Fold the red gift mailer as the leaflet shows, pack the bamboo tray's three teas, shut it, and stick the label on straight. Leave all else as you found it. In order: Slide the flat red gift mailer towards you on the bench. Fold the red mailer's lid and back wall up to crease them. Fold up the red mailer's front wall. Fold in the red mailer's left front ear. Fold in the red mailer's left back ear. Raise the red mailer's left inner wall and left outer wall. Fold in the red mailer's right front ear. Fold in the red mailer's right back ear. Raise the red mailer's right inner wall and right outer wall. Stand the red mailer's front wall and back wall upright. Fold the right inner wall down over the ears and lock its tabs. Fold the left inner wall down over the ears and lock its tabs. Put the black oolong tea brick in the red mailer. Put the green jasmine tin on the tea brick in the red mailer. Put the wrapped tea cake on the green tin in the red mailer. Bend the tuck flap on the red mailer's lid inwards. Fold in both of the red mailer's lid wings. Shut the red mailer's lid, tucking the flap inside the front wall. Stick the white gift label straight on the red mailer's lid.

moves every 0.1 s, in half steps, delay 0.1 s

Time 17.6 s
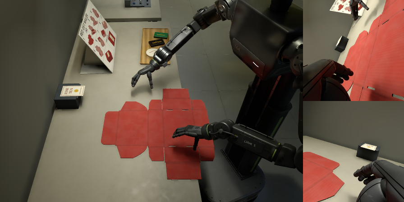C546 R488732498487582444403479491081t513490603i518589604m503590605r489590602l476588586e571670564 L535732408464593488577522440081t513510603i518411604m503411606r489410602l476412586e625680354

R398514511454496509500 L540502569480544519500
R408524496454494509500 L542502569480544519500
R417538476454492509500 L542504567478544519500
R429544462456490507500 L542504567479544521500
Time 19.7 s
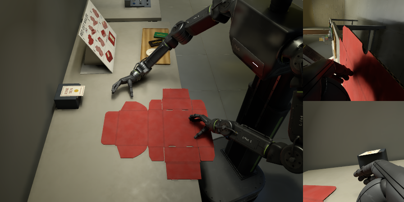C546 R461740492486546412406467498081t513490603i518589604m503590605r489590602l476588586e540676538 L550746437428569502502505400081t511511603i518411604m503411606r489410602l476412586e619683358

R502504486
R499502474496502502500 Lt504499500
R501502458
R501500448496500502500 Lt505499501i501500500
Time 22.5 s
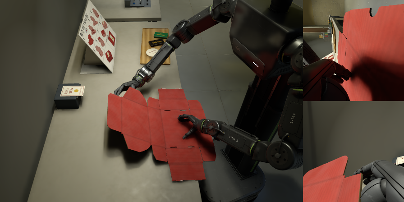C546 R469722465495530405406467495081t511490603i518589604m503590605r489590602l476588586e542677540 L537746437428569501503505400081t509514602i514411604m503410606r489410602l476412586e608683360

R538456487512474490500t506499500 L502510500t512490504i508499500
R552452485514468488500t506499500 Lt512489504i508499500
R568450482518464488500 Lt512489504i508500500
R574462486518466488500t506499500 Lt512489504i509500500
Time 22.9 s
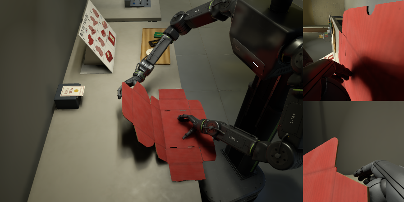C546 R475715462511536407406473479081t512489603i518589604m503590605r489590602l476588586e539669547 L537746437428569501503504400081t511512602i516410604m503410606r489410602l476412586e608683360

R572476490518472488500 Lt511489503
R566490494516476488500 Lt511489503i507502500
R560496494514478490500 Li506503501
R544500497510484494500t501498499 Lt511488503i506505502
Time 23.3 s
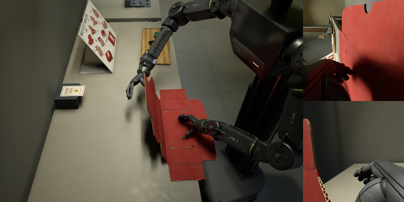C546 R487712461527543414409482462081t516491604i518589604m503590605r489590602l476588586e536659553 L537746437428569501503504400081t512512603i518409603m503410606r489410602l476412586e608683360

Rt499497499 Li505507502
R512500500t498497499 Li505508502
Rt498496498 Li505510503
Rt498496498 Lt512487503i504511503
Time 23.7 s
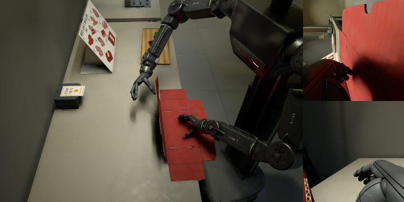C546 R491712460533545417411485457081t516491604i518589604m503590605r489590602l476588586e536656554 L537746437428569502502505400081t512512603i518409603m503410606r489410602l476412586e607683360

Rt497495498 Li504513504
R506500500t500495498 Lt512486504i504514504
R534506499508498498500 Li504515504
R566516500516496496500
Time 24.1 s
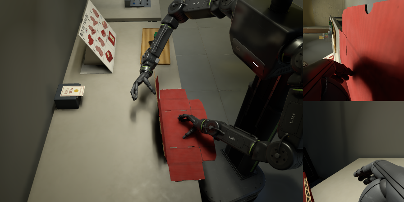C546 R492712460533545417411485457081t514490603i518589604m503590605r489590602l476588586e536656554 L537746437428569502502505400081t512511603i518411604m503410606r489410602l476412586e607683360

R588526502520496495500t499497499
R592536504522500495500t498497499 Lt512487503
R584542506522502497500t498498499 Li503513503
R572548504520504499500t499498499
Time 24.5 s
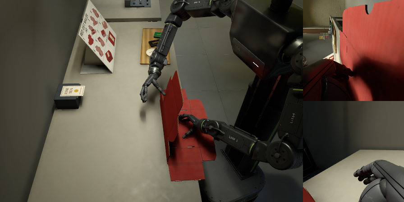C546 R502715461535551422411491455081t515489603i518589604m503590605r489590602l476588586e539655558 L537746437428569502502505400081t512510603i518412605m503410606r489410602l476412586e607683360

R560550504518504500500
R550552501516506500500t498499499
R540548501516506500500t501500500
R532542499514504500500
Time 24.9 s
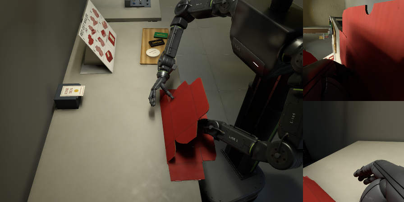C546 R513724462533560427410497456081t515488602i518589604m503590605r489590602l476588586e545659560 L537746437428569502502505400081t512510603i518413605m503410606r489410602l476412586e607683360

R520528499t499501500
R506512500t500502501
R474488505492498502500
R438466512480494503500t498503501
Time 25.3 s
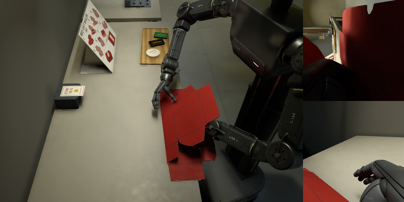C546 R516729462533563430410499457081t516488602i518589604m503590605r489590602l476588586e548662560 L537746437428569502502505400081t512510603i518413605m503410606r489410602l476412586e607683360

R409458524470492503500t499502501
R395464541466492503500t499502500 Lt513488503
R408476561470496503500
R428488576476502505500
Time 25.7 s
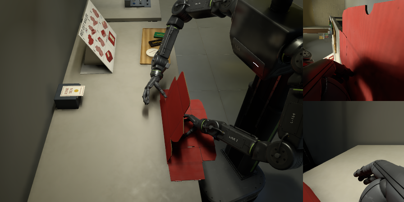C546 R503723466535552422411491455081t516492603i518589604m503590605r489590602l476588586e541657558 L537746437428569502502505400081t512510603i518413605m503410606r489410602l476412586e607683360

R446494587482506504500t499499500
R458496591486506506500t499507502i500497501m500497500r500497500l500498501 L502508496t513489503
R476494589494494510500t498508502i500492501m500491500r500492500l500494503 L502494496
R494490584506480516500t498507501i500488501m500487500r500488500l500492504 L504478496502498498500t507491503i501512503m500503500r500503500l500502501
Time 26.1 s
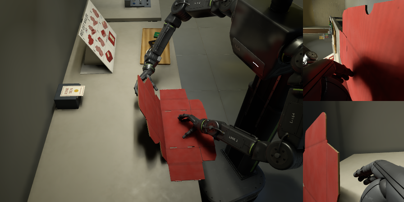C546 R494721479532545417411485458080t515495604i518587605m503588605r490588602l476586587e540656558 L537745437428569502502505400081t513509604i518413605m503410606r489410602l476412586e607683359

R510486582517468520500i500495500m500494500r500490500 L514468488512494494500t501490501i500507501m500508500r500508500l500506503
R520484581523462521500t499502500i500496500m500495500r500495500l501495502 L528464481526490489500t497491500i498500499m500511500r500512500l500508504
R524482583527462521500t500503500i500497500m500497500r500498500 L537464475536486485500t495500499m500510500r500510500
R528482581531464521500t500510500i500494500m500496500r500499500l500498501 L541468471542484483500t497500499i499499499m500504500r500505500l501505502
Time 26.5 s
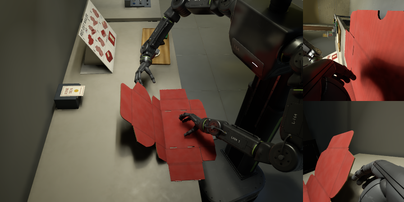C546 R494720491538553424419480445066t513500605i518579605m503579605r490577602l477579590e541651561 L538742436430571504504510401066t516498606i518423607m503418606r490418602l476417589e609681357

R546484563533468523500t500501500i500499500m500499500 L541470469544484481500t499499499i500502499m500503500r500502500
R565488542535470525500t500510500i500495500m500497500 L541470467544484481500r500501500l500502501
R583492524535476529500t500497500i500501500m500500501 L541470467544484481500t500499500i500499500m500501500
R590494512535482531500m500501500 L543470467542484481500i500501500m500501500
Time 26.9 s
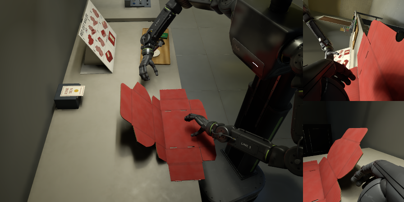C546 R500719502543570442433482428056t513506605i518574606m503575605r490576602l477577591e543642566 L545737432437576515515531406061t513497604i518423605m503424606r490423602l477422591e618678352

R592496494535486535500m500501500 L541470467542484483500i500502500
R587500476535490537500 L541470469542484483500
R581502462533494539500 L541472469544484483500
R575502454529498541500 L539472469542484481500
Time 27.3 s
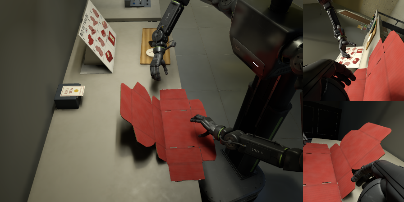C546 R515719503531588463443486419059t513503605i518575605m503576605r490576602l477577591e550632572 L552732427443577529528551419061t513497605i518424605m503424606r490424602l477423591e627675349

R563502458523500537500 L535476473538486485500
R549498463515500534500 L529480477530488487500
R541500471513500528500 L526484481526490489500
R541502473513500526500 L524484483524490489500
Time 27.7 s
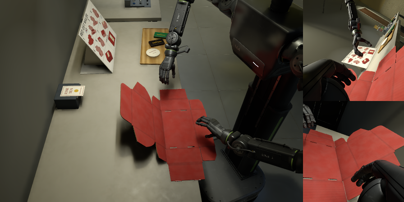C546 R524720497512596475447485417060t513503605i518575605m503576605r490576602l477577591e553629574 L557728423447575540539563433060t513497605i518424605m503424606r490424602l477423591e634671347

R549504469517500530500 L529482479530488487500
R553504465517500534500 L533480477532488485500
R543502473513500528500 L526484481526490489500
hold
